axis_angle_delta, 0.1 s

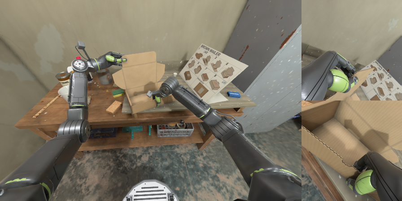R 562 -63 97, -9 -4 -100, 91 41 -10, 0, tips 15 39 122, 20 51 124, 5 50 123, -12 49 121, -27 50 110. L 678 119 354, 3 -99 -17, -99 -1 -12, 0, tips 17 -40 123, 22 -55 126, 5 -52 124, -13 -49 122, -28 -51 109. Base. Head -2 44. Camera 101 -4 582, 72 -3 -70, -4 -100 0

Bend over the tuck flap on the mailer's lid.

right position: -0.3 0.0 -1.7; rotation: -0.34 0.94 0.07 1.2; thumb: 0.4 2.8 -1.4; index: 0.0 -1.5 -0.7; middle: 0.0 -0.6 -0.3; ring: 0.1 -0.3 -0.1; little: 0.0 0.0 0.0
left position: 0.2 0.1 0.1; rotation: 0.05 -0.10 -0.99 0.5; thumb: 0.1 -3.0 -1.6; index: -0.2 2.0 -0.9; middle: 0.0 0.8 -0.4; ring: 0.0 -0.1 0.0; little: 0.0 -0.1 0.0
base: 0.0 0.0 0.0
